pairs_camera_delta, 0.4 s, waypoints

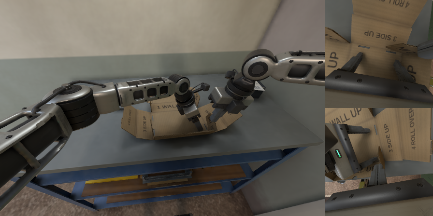R 190 36 432, -18 67 72, 98 7 19, 0. L 151 50 523, 47 62 63, 10 67 -74, 89. Base. Camera 407, 0 -74 -67

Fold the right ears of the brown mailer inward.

R: position x=+0 y=-54 z=+32 rotation rx=+0.1 ry=+0.0 rz=+0.0 grip=+5 | L: position x=-1 y=+4 z=+2 rotation rx=-0.3 ry=-0.2 rz=+0.3 grip=+1 | base forward=+0 left=+0 turn_left=+0.0
